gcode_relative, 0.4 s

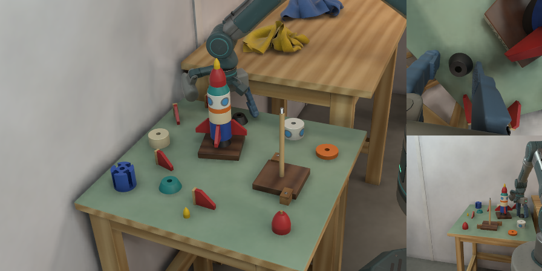R 646 67 12, -3 -2 -100, 77 64 -4, 66. Base. Camera 151 1320 823, 36 -77 -54, -92 -38 -7

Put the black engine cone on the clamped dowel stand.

G91 G1 X-1.2 Y-1.5 Z-2.0 A0.3 B0.3 C0.0 S43.0
